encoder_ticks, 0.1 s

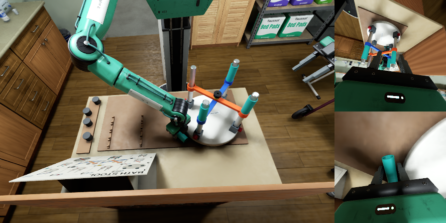R joints 74 17 -116 80 78 -57 33, 571 -61 29, 1 1 -100, -61 79 0, 41. L joints 75 81 -84 102 124 -65 -73, 517 398 315, 8 -64 -76, 99 13 0, 50. Torso joints 774. Base. Camera 916 -107 766, -54 0 -84, 8 100 -5
2893,2241,725,2959,2936,1399,2419,41,2900,2975,1087,3213,3462,1309,1215,50,774,0,0,2048

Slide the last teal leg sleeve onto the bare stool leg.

2888,2239,724,2953,2932,1402,2418,41,2900,2975,1087,3213,3463,1309,1215,50,774,0,0,2048
